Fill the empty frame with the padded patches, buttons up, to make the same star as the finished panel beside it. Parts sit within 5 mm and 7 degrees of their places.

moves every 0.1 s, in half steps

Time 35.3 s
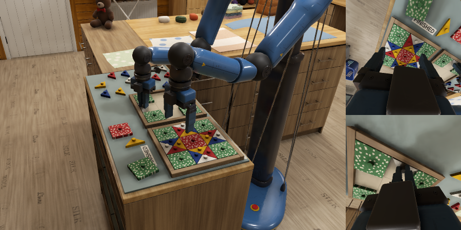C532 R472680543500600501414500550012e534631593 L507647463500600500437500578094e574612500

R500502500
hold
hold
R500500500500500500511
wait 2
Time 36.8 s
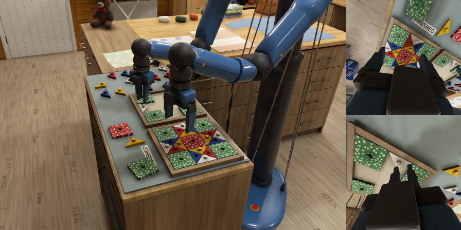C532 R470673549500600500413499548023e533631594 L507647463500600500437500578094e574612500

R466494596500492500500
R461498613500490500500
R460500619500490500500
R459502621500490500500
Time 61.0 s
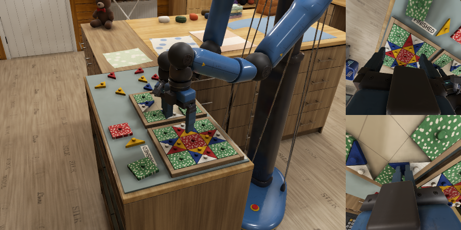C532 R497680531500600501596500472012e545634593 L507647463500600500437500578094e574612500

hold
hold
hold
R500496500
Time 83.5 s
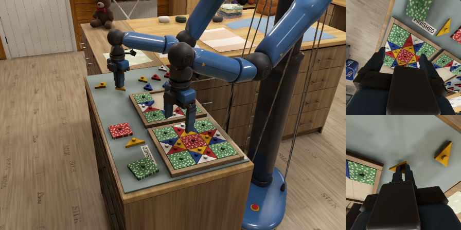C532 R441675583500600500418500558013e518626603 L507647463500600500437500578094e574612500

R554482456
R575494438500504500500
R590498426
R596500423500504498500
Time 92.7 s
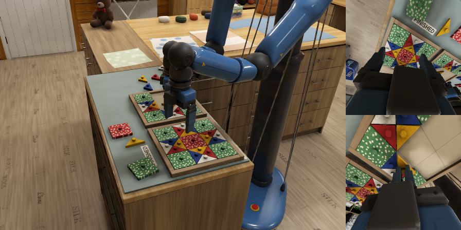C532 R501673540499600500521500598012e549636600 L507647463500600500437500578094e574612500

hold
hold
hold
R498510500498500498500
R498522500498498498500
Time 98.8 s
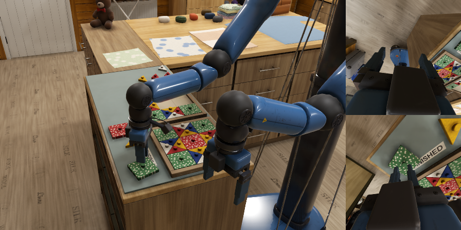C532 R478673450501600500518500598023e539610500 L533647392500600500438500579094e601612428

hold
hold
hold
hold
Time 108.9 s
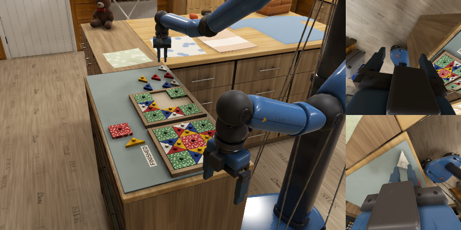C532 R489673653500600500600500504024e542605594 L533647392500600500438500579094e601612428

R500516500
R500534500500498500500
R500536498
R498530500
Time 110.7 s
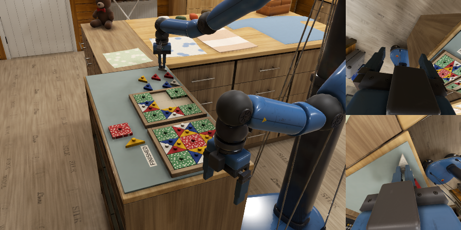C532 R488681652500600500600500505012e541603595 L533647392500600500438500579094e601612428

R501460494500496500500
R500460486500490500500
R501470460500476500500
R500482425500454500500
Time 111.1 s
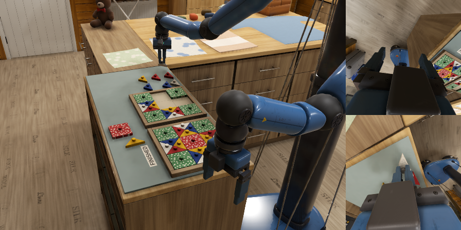C532 R488673650499600500599501511012e544610590 L533647392500600500438500579094e601612428

R500494392500436500500
R499498374500426500500
R499500364498420498500
R499502364498418498500
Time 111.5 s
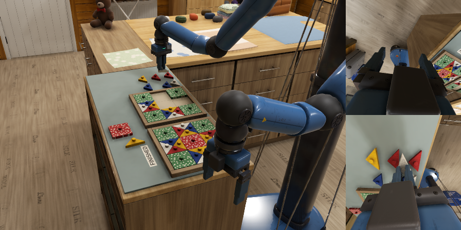C532 R488672626499600501582501557012e551624573 L533647392500600500438500579094e600612428

R499502364498416500500
R499502364498416500500
R500502368500420500500
R499502374500424500500
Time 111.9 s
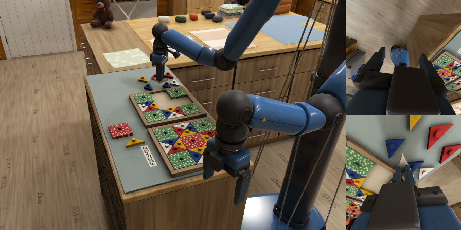C532 R488672593499600500525500597012e558631558 L533647392500600500438500579094e600612428

R499500398498438500500
R499500433498460500500
R500502465498478500500
R500502488
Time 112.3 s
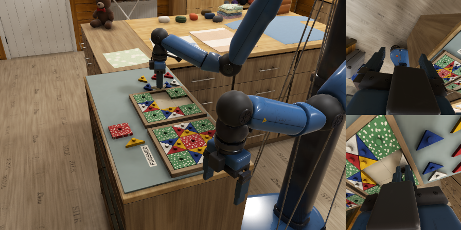C532 R488672577499600500492500600012e561633552 L533647391500600500438500579094e601612428

hold
hold
hold
hold
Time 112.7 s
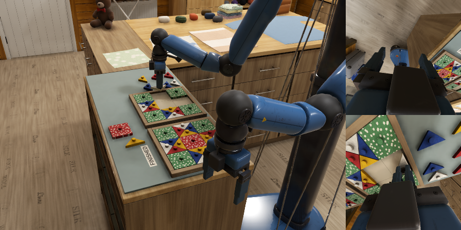C532 R488672576500600499491501600012e561633552 L533647392500600500438500579094e601612428

R496504497
R494510497500500498500
R496516499
R498518500
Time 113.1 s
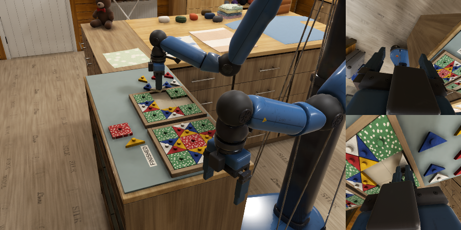C532 R487674576500600499491501600012e561633552 L533647392500600500438500579094e601612428

R500518500
R502518500
R502516502
R501512504
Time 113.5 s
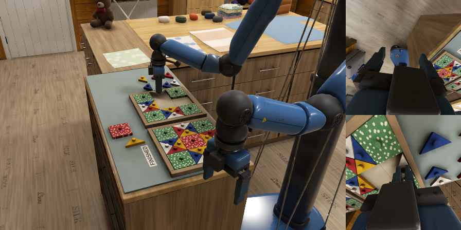C532 R487678576500600499491501600012e561633552 L533647392500600500438500579094e601612428

R501508504
R500504502
R500502500
hold
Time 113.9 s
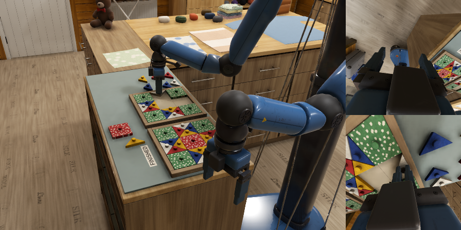C532 R487680577500600499491501600012e561633552 L533647392500600500438500579094e601612428

hold
R500500500500500500511
hold
hold
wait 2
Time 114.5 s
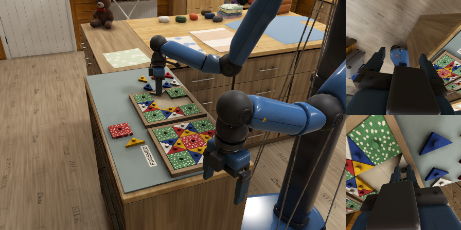C532 R487680577500600499491501600023e562633552 L533647392500600500438500579094e601612428

hold
R500492500
R500478500
R504470503
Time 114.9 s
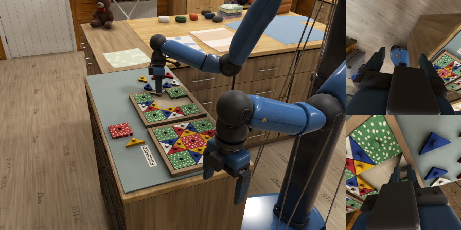C532 R487679577500600499491501600023e561633552 L533647392500600500438500579094e601612428

R507470509
R518478527500504500500
R532488552500508498500
R545496572500508498500
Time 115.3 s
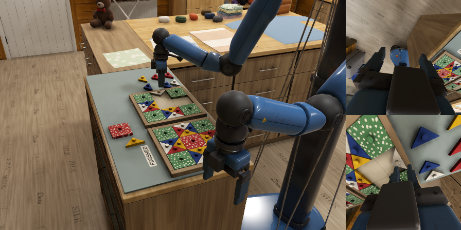C532 R491673583501600500494500600023e562633554 L533647391500600500438500579094e601612428

R553498584500510500500
R554500586502510500500
R551502582502510500500
R542502566502508500500
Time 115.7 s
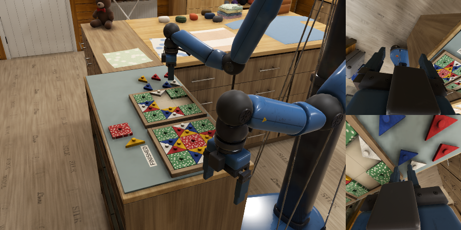C532 R502673601500600500502500600023e566634558 L533647392500600500438500579094e601612428

R527500543500506500500
R514500523
hold
hold
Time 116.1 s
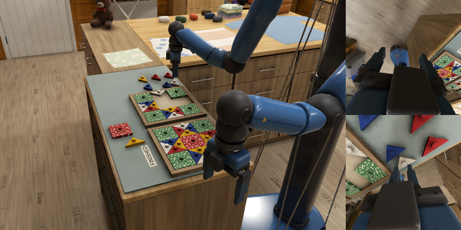C532 R506673608500600499505501600023e567634560 L533647392500600500438500579094e601612428

R500500500
hold
hold
R498516502
R496532501
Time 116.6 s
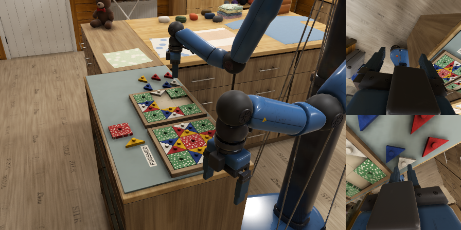C532 R506674608500600500504500600023e567634560 L533647392500600500438500579094e601612428

R498534502
R498528502502502500500
R500520500
R500512500500500500500
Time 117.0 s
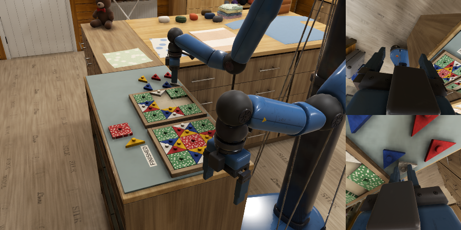C532 R505681608500600500505500600023e568634560 L533647392500600500438500579094e601612428

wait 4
R500500500500500500477
hold
hold
hold
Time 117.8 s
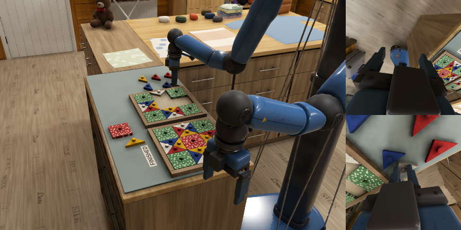C532 R505682608500600500505500600023e568634560 L533647392500600500438500579094e601612428

hold
hold
R502496500
R502480500
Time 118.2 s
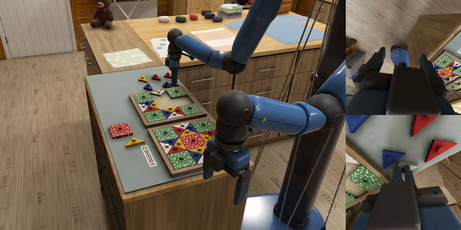C532 R505681608500600500505500600013e568634560 L533647392500600500438500579094e601612428

R500464498
R501460492
R507464481
R516476456
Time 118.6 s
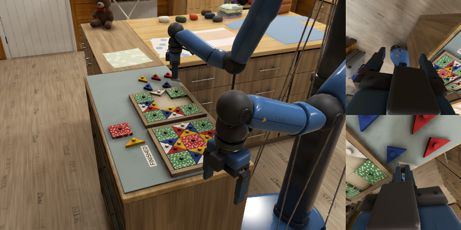C532 R506674607500600500505500600013e568634559 L533647392500600500438500579094e601612428

R522488431
R527496411
R533500402
R533500398
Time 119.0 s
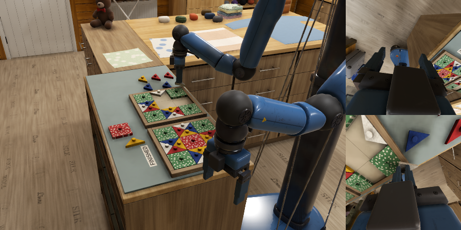C532 R512672588500600501505499600013e578637549 L533647392500600500438500579094e601612428

R531500398500500500500
R530502404
R529502414
R520500439
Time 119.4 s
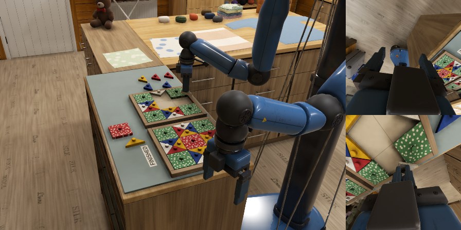C532 R518672567500600501505499600013e590638542 L533647392500600500438500579094e600612428

R512500464
R505500485
R501500496
hold
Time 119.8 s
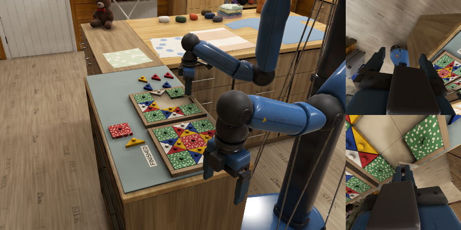C532 R520672562500600501505499600013e593638542 L533647392500600500438500579094e601612428

hold
hold
R498514500
R498526498500498500500
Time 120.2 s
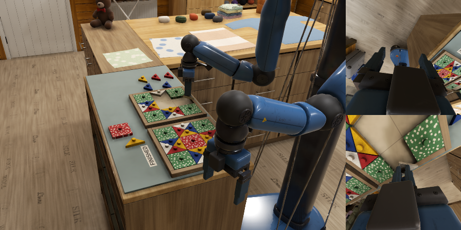C532 R520674561500600501505499600013e593638542 L533647392500600500438500579094e601612428

R500526498
R500522500
R502516500
R504512501
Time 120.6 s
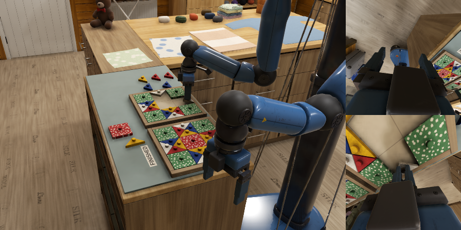C532 R520678561500600501504499600013e595638541 L533647392500600500438500579094e601612428

R502508500
R502504500
R502502500
hold
R500500500
hold
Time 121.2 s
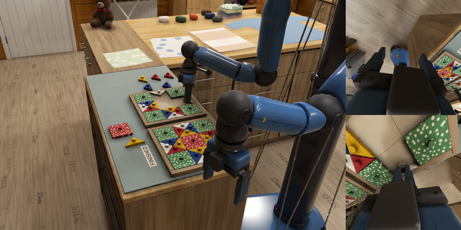C532 R520680561500600501504499600013e595638541 L533647392500600500438500579094e601612428

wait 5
R500500500500500500511
hold
hold
hold
hold
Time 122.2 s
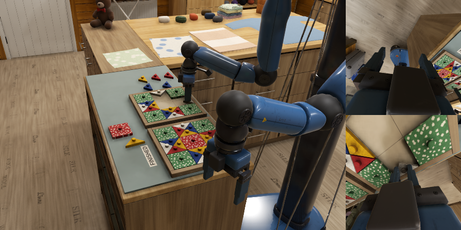C532 R520680561500600501504499600024e595638541 L533647392500600500438500579094e601612428

hold
R500492500
R500480502
R495472503
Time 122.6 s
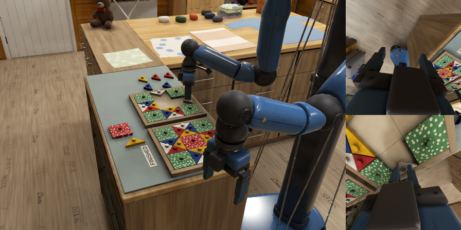C532 R520677562500600501504499600024e595638541 L533647392500600500438500579094e601612428

R488470508
R468478523
R440488543500502500500
R417496559
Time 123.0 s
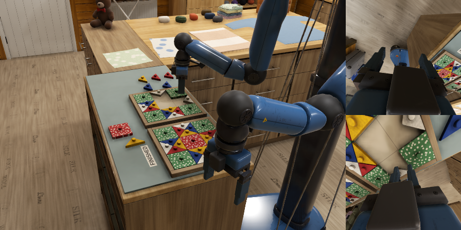C532 R510673568500600501505499600024e585638544 L533647391500600500438500579094e601612428

R403498571500502500500
R396500576
R396500576500502502500
R401500573500502502500
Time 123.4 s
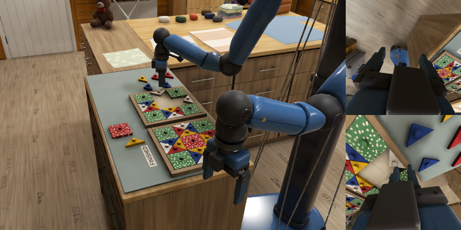C532 R490673583500600500506500600024e562633554 L533647392500600500438500579094e601612428

R406498567
R424498554500502502500
R449500536
R475500518
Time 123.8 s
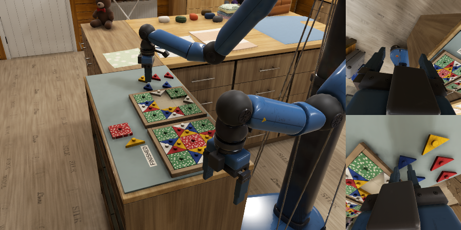C532 R474673595500600499507501600024e546625563 L533647392500600500438500579094e601612428

R491500507
hold
hold
hold
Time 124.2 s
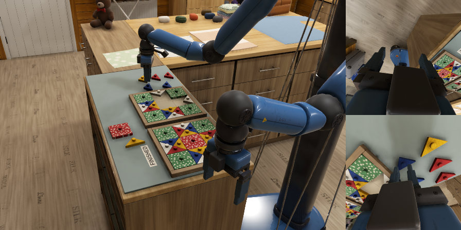C532 R473673596500600500507500600024e545624563 L533647392500600500438500579094e601612428

hold
R500516500
R500532498502500498500
R502534498
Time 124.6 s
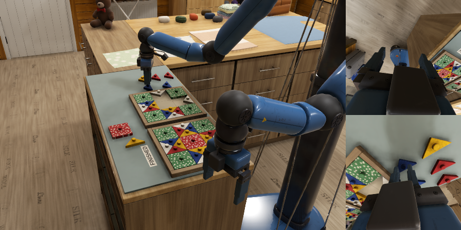C532 R472678596500600500507500600024e545624563 L533647392500600500438500579094e601612428

R500528500500500500500
R502520500
R500510500
hold
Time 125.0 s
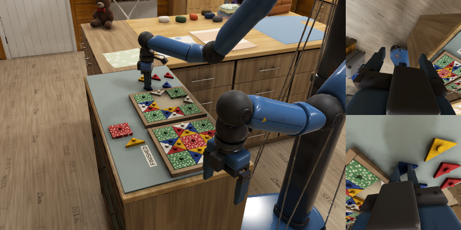C532 R473682596500600500507500600024e545624563 L533647392500600500438500579094e601612428

hold
hold
hold
R502500500500500500477
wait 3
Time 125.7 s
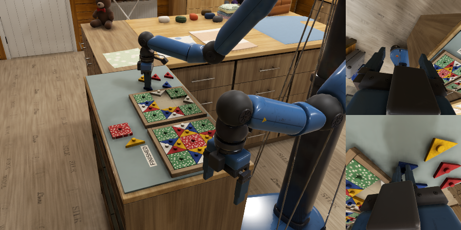C532 R473682596500600500507500600013e545624563 L533647392500600500438500579094e601612428

hold
hold
R500496500
R500480500
R500464498
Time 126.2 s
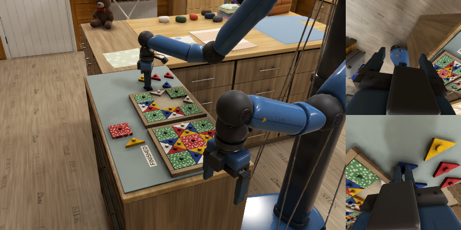C532 R473680596500600500507500600012e545624563 L533647392500600500438500579094e601612428

R508460491
R517464481
R540476458500498498500
R564488434500494498500
